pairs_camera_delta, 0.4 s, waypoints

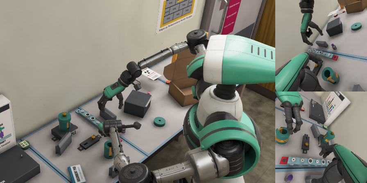R -125 80 1746, -9 81 59, -93 14 -34, 70, tips 15 4 124, 24 89 125, 7 90 126, -10 40 66, -22 39 59. L -115 210 1586, -8 75 65, 19 65 -73, 96, tips 15 12 123, 23 -102 125, 6 -104 125, -10 -40 66, -22 -39 60. Base. Camera 1220, 9 -81 -58

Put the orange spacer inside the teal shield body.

R: position x=+6 y=-9 z=+2 rotation rx=-0.3 ry=+2.8 rz=+2.0 grip=-15 thumb thumb_x=+0 thumb_y=+10 thumb_z=+0 index index_x=+0 index_y=-10 index_z=+0 middle middle_x=+0 middle_y=-10 middle_z=+0 ring ring_x=+0 ring_y=+0 ring_z=+0 little little_x=+1 little_y=+0 little_z=-1 | L: position x=-2 y=+1 z=-1 rotation rx=+0.7 ry=+0.3 rz=-2.8 grip=-12 thumb thumb_x=+0 thumb_y=-11 thumb_z=+2 index index_x=+1 index_y=+8 index_z=+0 middle middle_x=+0 middle_y=+9 middle_z=+0 ring ring_x=+0 ring_y=+0 ring_z=-1 little little_x=+0 little_y=+0 little_z=+0 | base forward=+0 left=+0 turn_left=+0.0
